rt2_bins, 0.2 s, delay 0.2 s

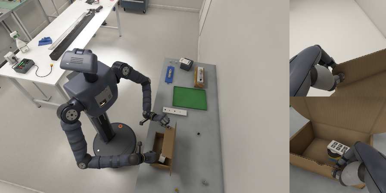R 529 -8 929, -22 50 -84, 91 41 0, 0, tips 16 41 124, 17 53 125, 6 45 63, -10 43 56, -22 41 51. L 554 149 1118, 98 -11 -18, -19 -8 -98, 0, tips 16 -39 123, 17 -51 125, 7 -45 63, -10 -43 55, -22 -42 51. Base. Camera 689 -328 2126, -35 48 -81, 80 60 1

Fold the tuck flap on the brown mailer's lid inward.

0 128 128 128 128 128 128 255 128 128 128 128 128 128 128 128 128 128 128 128 128 128 128 133 130 117 138 108 127 255 128 128 128 128 128 128 128 128 128 128 128 128 128 128 128 128 128 128
